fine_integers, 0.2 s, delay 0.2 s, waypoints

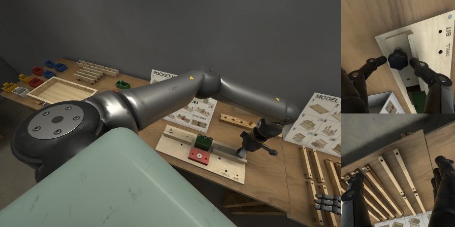R 519 -432 121, 0 0 -100, 0 100 0, 126, tips 0 -75 145, 23 74 147, 0 74 147, -23 74 147. L 541 -55 83, 0 0 -100, -100 3 0, 42, tips 0 31 145, 23 -102 129, 0 -29 146, -23 -102 129. Base. Head 42 53. Camera 112 47 732, 45 41 -80, 67 -75 0
51851,-43242,12136,-36,31407,8,12610,0,-7535,14507,2303,7368,14672,0,7368,14672,-2303,7368,14672,54086,-5456,8304,-21820,22593,54,4248,0,3105,14482,2303,-10223,12902,0,-2913,14625,-2303,-10238,12944,0,0,0,7281,9182

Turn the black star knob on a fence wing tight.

51868,-43191,12143,-23,31498,-106,12610,0,-7528,14510,2303,7360,14675,0,7360,14675,-2303,7360,14675,54064,-5547,8272,-21724,22672,-4,3636,0,2605,14482,2303,-10229,12894,0,-2513,14626,-2303,-10143,12972,-12,-12,5,7265,9183
